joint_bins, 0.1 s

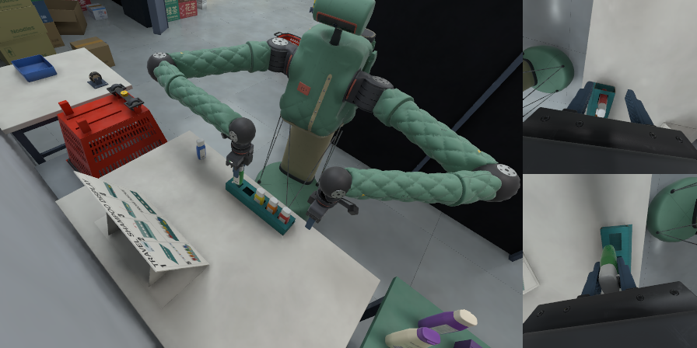R joints 89 37 -87 117 -90 92 -10, 659 -49 149, 0 0 -100, -100 -1 0, 26. L joints 99 59 -97 117 94 -89 140, 690 286 172, 0 0 -100, 99 -13 0, 58. Torso joints 600. Base. Camera 1187 278 891, -59 -26 -76, -53 84 12

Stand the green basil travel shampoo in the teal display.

128 123 128 127 127 128 139 47 128 128 128 128 128 128 128 135 128 128 128 128
